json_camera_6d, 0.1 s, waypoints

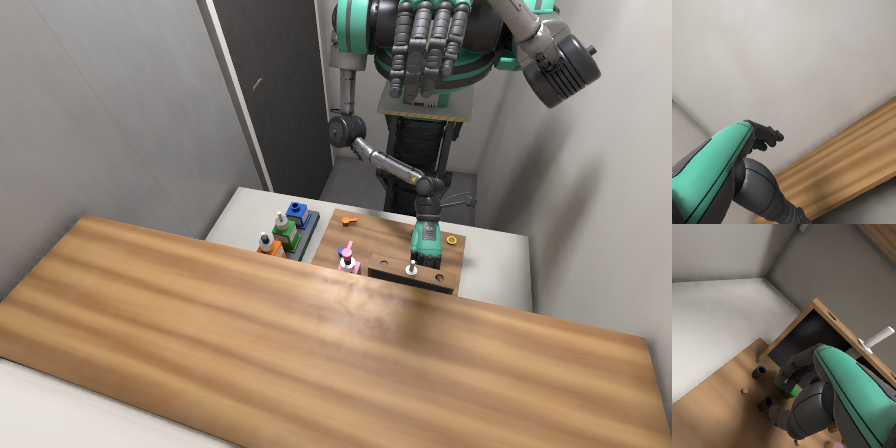R 249 122 898, 4 76 65, -14 65 -75, 25, tips 15 27 124, 24 67 125, 6 67 125, -10 40 66, -21 39 60. L 89 -171 420, -7 91 40, 28 -36 89, 96, tips 15 12 123, 21 -106 124, 4 -106 125, -13 -107 122, -28 -104 102. Base. Camera 855, -8 -62 -78
{"right": {"position": [0.249, 0.122, 0.898], "rotation": [0.990, 0.056, -0.132, -0.136, 0.646, -0.751], "gripper": 0.025, "thumb": [0.015, 0.027, 0.124], "index": [0.024, 0.067, 0.125], "middle": [0.006, 0.067, 0.125], "ring": [-0.010, 0.040, 0.066], "little": [-0.021, 0.039, 0.060]}, "left": {"position": [0.089, -0.171, 0.420], "rotation": [-0.957, -0.176, 0.230, 0.280, -0.363, 0.889], "gripper": 0.096, "thumb": [0.015, 0.012, 0.123], "index": [0.021, -0.106, 0.124], "middle": [0.004, -0.106, 0.125], "ring": [-0.013, -0.107, 0.122], "little": [-0.028, -0.104, 0.102]}, "base": [0.000, 0.000, 0.000]}

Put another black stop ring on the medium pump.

{"right": {"position": [0.249, 0.126, 0.899], "rotation": [0.989, 0.050, -0.137, -0.137, 0.644, -0.753], "gripper": 0.025, "thumb": [0.015, 0.027, 0.124], "index": [0.024, 0.066, 0.126], "middle": [0.006, 0.067, 0.126], "ring": [-0.010, 0.040, 0.065], "little": [-0.021, 0.039, 0.060]}, "left": {"position": [0.088, -0.171, 0.420], "rotation": [-0.956, -0.178, 0.232, 0.283, -0.366, 0.886], "gripper": 0.096, "thumb": [0.015, 0.012, 0.123], "index": [0.021, -0.106, 0.124], "middle": [0.004, -0.106, 0.125], "ring": [-0.013, -0.107, 0.122], "little": [-0.028, -0.104, 0.102]}, "base": [0.000, 0.000, -0.001]}
